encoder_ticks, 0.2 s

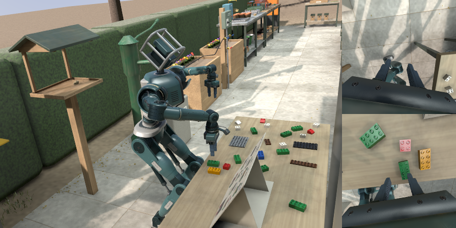R joints 109 60 -123 110 -87 71 -135, 426 -298 75, 1 0 -100, 1 -100 0, 45. L joints 114 114 -106 135 -92 102 -92, 232 426 133, -1 0 -100, 91 -42 -1, 45. Torso joints 297. Base. Camera 835 -1719 917, -38 85 -38, 92 37 -10
3290,2732,646,3296,1061,2857,517,45,3345,3340,844,3583,1005,3205,1000,45,297,0,0,2048

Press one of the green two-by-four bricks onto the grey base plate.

3284,2758,641,3285,1053,2856,488,45,3345,3340,844,3582,1005,3205,1000,45,297,0,0,2048
